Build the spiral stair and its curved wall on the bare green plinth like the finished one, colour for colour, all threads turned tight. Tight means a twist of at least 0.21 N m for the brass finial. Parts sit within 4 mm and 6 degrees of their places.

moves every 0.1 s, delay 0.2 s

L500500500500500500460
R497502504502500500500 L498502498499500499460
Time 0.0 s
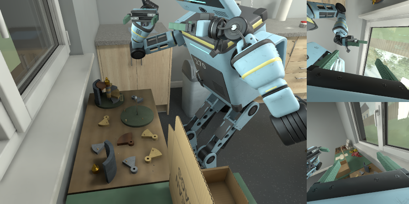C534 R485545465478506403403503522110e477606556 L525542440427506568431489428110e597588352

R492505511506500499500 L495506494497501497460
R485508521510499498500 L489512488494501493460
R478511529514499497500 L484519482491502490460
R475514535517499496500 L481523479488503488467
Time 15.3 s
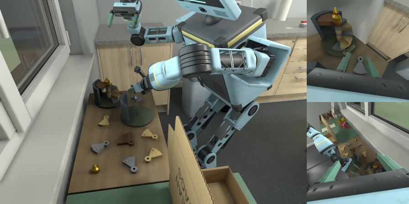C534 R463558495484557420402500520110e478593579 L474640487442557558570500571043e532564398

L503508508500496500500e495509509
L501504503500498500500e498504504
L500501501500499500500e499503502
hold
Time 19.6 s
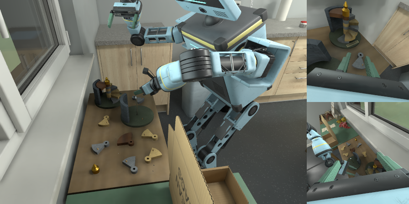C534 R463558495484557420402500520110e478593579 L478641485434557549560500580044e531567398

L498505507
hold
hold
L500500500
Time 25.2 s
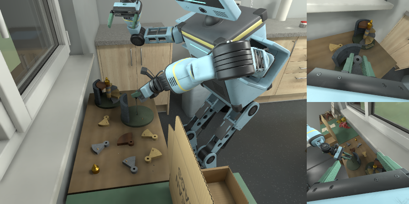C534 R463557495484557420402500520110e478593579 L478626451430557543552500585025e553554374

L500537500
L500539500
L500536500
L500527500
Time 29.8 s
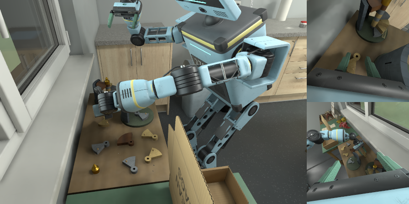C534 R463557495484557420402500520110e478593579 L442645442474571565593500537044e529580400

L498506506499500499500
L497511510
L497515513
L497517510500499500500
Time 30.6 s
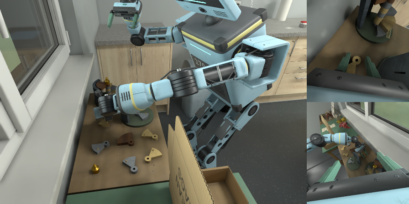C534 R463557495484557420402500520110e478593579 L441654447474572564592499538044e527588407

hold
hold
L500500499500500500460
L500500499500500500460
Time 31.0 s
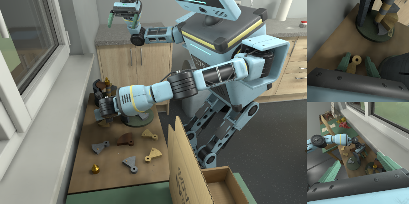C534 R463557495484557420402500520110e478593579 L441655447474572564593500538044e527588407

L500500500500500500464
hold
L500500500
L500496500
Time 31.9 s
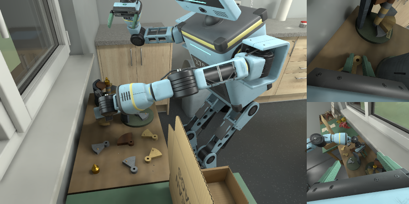C534 R463557495484557420402500520110e478593579 L440650447473572563592500540025e528582404

L490464507499483500500
L489464508499482500500
L490465508500481500500
L491468507500481500500
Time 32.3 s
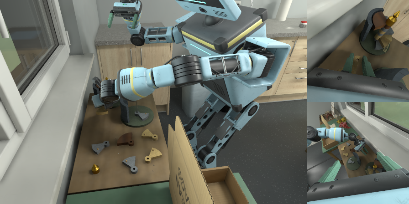C534 R463557495484557420402500520110e478593579 L437634450459573555581500559025e529565403

L497475507500481500500e506463514
L505483506499481500500
L510492504500483500500
L511497502500486500500
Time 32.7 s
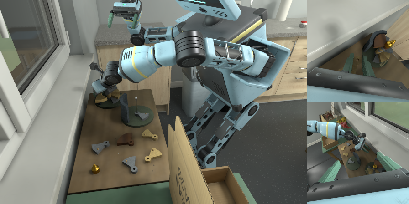C534 R463557495484557420402500520110e478593579 L434622453445572542560500580025e532548410

L511500501499487500500e507476522
L510500501499489500500e506483515
L507500501500493500500e504490509
L505500501501494500500e502494506
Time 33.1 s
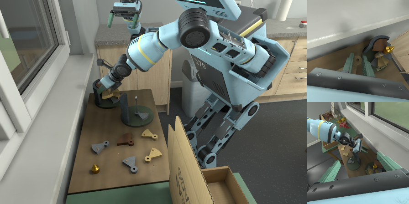C534 R463558495484557420402500520110e478593579 L439620454437572528542501591025e534538418

L505500501500495499500e502495505
L506500502500495499500e502495505
L505500501500494500500e502495505
L505500501500494500500e502495505
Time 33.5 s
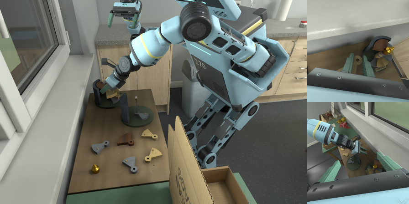C534 R463558495484557420402500520110e478593579 L442621455435573523534501594025e535535421

L506500501500493500500e503494507
L509500501500491500500
L510500502500490500500
L511500502500489500500e501502487
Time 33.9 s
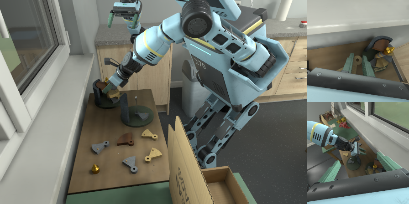C534 R463558495484557420402500520110e478593579 L444621455433573516525501597025e537532423

L514500502500486500500e499506482
L517499502500483501500e498508484
L519499503500482501500e497508490
L520500503500481500500e496509495
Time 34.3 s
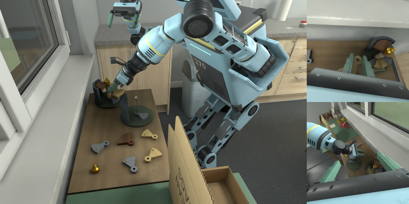C534 R463557495484557420402500520110e478593579 L450620456431572503506501600025e537534417

L520500503500481500500e494511498
L520500503500481500500e492514500
L519500502499482500500e492513503
L518500502499483500500e494507509
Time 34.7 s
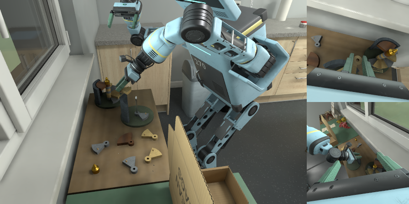C534 R463557495484557420402500520110e478593579 L459620458432572484477500597025e534539416

L514500502500487500500
L509500502500492500500
L504501501500496500500
L501500500
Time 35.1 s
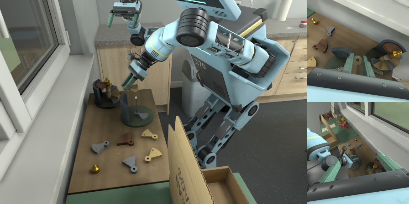C534 R463557495484557420402500520110e478593579 L466620459438572469456500590025e533540419

hold
hold
hold
L506501496
L512501490
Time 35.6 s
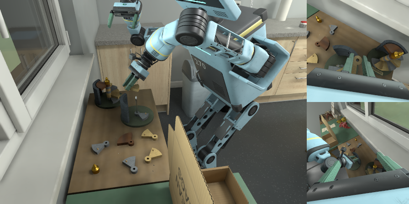C534 R463557495484557420402500520110e478593579 L466620459438572468454500589025e533540419

L518501484500499500500
L522502480e507498479
L521504482e505505476
L515506487e503506481
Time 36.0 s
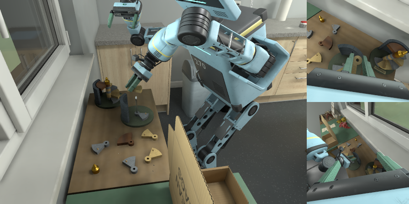C534 R463557495484557420402500520110e478593579 L472621454438572468454500589025e535539413

L508507493
L503509498
L501513500
L500518500
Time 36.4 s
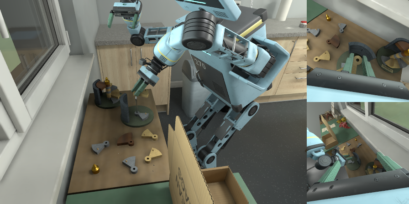C534 R463557495484557420402500520110e478593579 L478624449439572468454500589025e536541408

L500527500
L500534500e489520506
L501537500e488524509
L501536501e489524508
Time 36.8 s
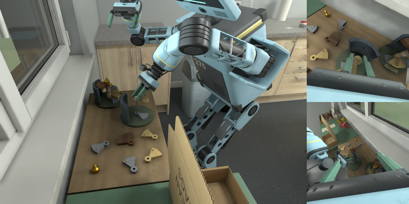C534 R463557495484557420402500520110e478593579 L478633449439572467453501588025e532549409

L501528500
L501519500
L500511500
L500506500
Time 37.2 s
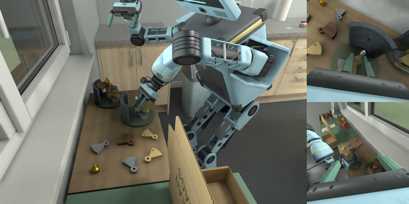C534 R463557495484557420402500520110e478593579 L478648449438572467454500589025e528557412

hold
hold
L501501500500500499500
L501501500500500499511
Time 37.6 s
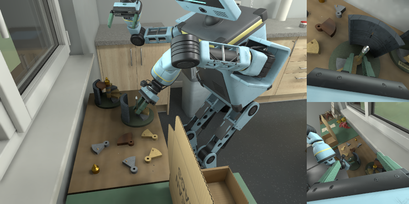C534 R463557495484557420402500520110e478593579 L478649449438572467454500589025e528558412

hold
hold
hold
L500498501
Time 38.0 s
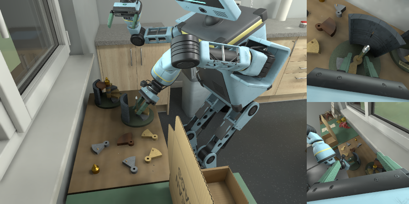C534 R463557495484557420402500520110e478593579 L478649449439572467454501589036e528558412

L500494501
L505487502
L511480505
L518478505e506481500
L523481503500499501500e506482501
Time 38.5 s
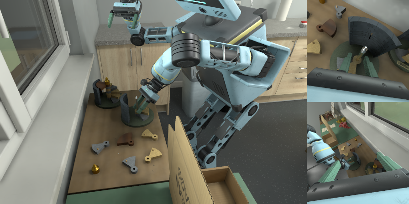C534 R463557495484557420402500520110e478593579 L481644450439572467454501589036e529555411

L522490491499498501508e506488493
L516502474499497501500e506498485
L510509460499495501500e508503473
L507509451499494502500e512513460
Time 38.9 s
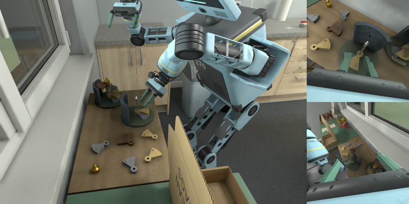C534 R463557496484557420402500520110e478593579 L489639448439571466452501588044e532550408

L506506447499493502500e518520450
L506502446499492502500e523517451
L506500445498492502500e527515454
L505499446498492503500e530515457
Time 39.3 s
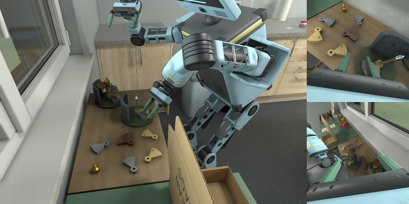C534 R463558495484557420402500520110e478593579 L492642427440569459444500583044e539556389

L505501446498492503500e534518457
L506502447498493502500e535517463
L505503449498494502500e535516467
L504505454498495502500e534516473
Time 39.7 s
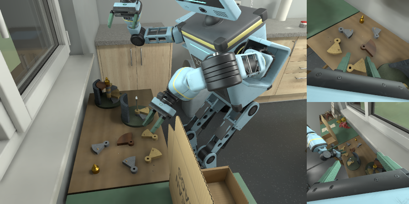C534 R463557495484557420402500520110e478593579 L495642400444565449433500575044e554563370

L504505463499496501500e528516480
L502504476499497501500e519513487
L502504488
L500501494
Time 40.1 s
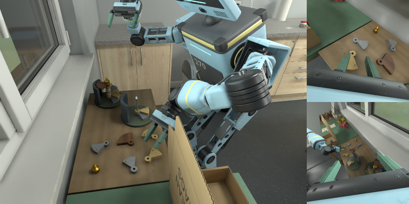C534 R463557495484557420402500520110e478593579 L497645384446564445429500571044e567570361

hold
hold
hold
L498503497500499500500
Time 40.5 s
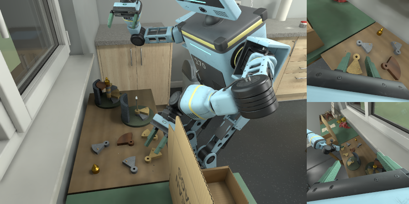C534 R463557495484557420402500520110e478593579 L497645382446563444429501570044e568570361

L495507493
L492513490
L491517489500499501500
L494518491
L497516496
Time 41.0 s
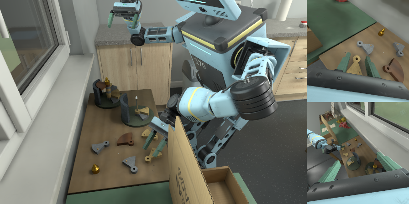C534 R463557495484557420402500520110e478593579 L494650378447563444428500569044e567574361

L499512498
L500507499
L500503500
hold
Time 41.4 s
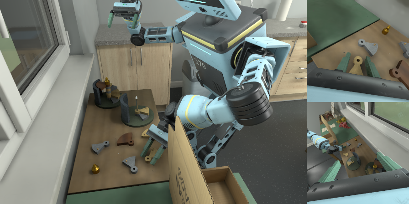C534 R463557495484557420402500520110e478593579 L493655377446563443427500569044e566577361

hold
L500500500501500500460
L500500500500500500460
L500500500500500500464e498497501
